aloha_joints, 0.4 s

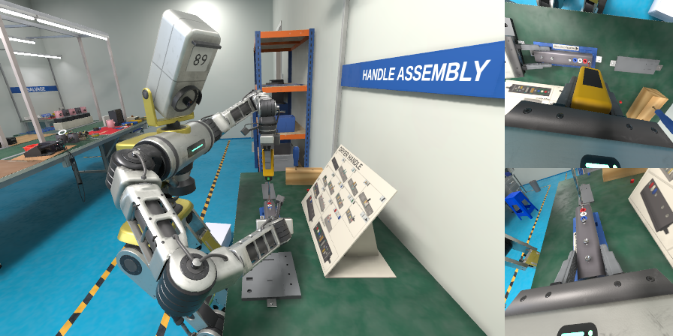R joints 60 37 -90 103 -59 37 -71, 338 50 44, -22 86 -46, 97 25 0, 43. L joints 125 57 -106 133 113 -88 80, 302 190 216, 1 0 -100, -12 99 0, 42. Torso joints 336. Base. Camera 466 -655 524, -25 90 -35, 97 25 -4
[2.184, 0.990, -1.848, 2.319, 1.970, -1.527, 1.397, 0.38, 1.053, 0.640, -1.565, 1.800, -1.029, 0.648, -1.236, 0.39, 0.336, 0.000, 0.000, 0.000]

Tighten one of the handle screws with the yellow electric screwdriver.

[2.163, 0.995, -1.862, 2.326, 1.943, -1.512, 1.395, 0.29, 1.063, 0.634, -1.579, 1.796, -1.046, 0.644, -1.218, 0.32, 0.335, 0.000, 0.000, 0.000]
